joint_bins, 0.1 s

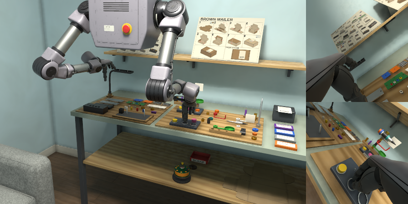R joints -37 0 123 15 -52 -26, 255 -234 836, 0 0 -100, 94 34 0, 1, tips 15 39 125, 21 56 126, 5 54 125, -11 40 66, -27 38 60. L joints -44 21 136 -17 -27 34, 339 310 1030, 50 0 -86, -86 0 -50, 96, tips 15 12 123, 26 -105 124, 5 -106 125, -16 -106 122, -40 -102 103. Torso joints 651. Base. Camera -1104 -601 1377, 88 37 -30, 39 -92 2

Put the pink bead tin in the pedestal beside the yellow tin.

128 128 129 128 127 128 11 128 123 128 128 133 128 128 135 128 128 128 128 128 128 128 128 128 128 128 128 128 255 128 128 128 128 128 128 128 128 128 128 128 128 128 128 128 128 128 128 128
